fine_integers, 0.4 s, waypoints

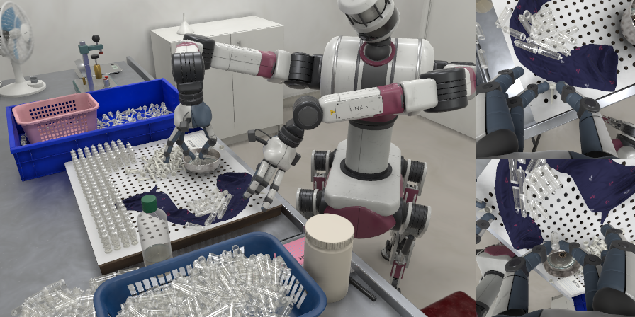R 672 -415 138, 0 1 -100, 25 -97 -1, 6, tips 0 -13 144, 23 77 145, 0 11 146, -23 85 142. L 684 -255 71, 22 -51 -83, -94 -33 -5, 9, tips 0 9 147, 23 -58 147, 0 -18 146, -23 -88 140. Camera 1611 30 676, -83 -29 -48, -31 95 -4
67172,-41491,13758,-31080,-3874,28,641,0,-1300,14431,2303,7737,14486,0,1111,14630,-2303,8493,14240,68367,-25496,7137,22320,-16046,7212,946,0,945,14735,2303,-5768,14671,0,-1770,14572,-2303,-8760,14036

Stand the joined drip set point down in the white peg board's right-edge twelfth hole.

67180,-41484,13734,-31085,-3876,34,0,0,-224,13940,2303,7777,14487,0,-868,13645,-2303,8483,14247,68579,-24751,7604,20347,-14975,9825,0,0,427,14556,2303,-5709,14678,0,-1091,14333,-2303,-8806,14034
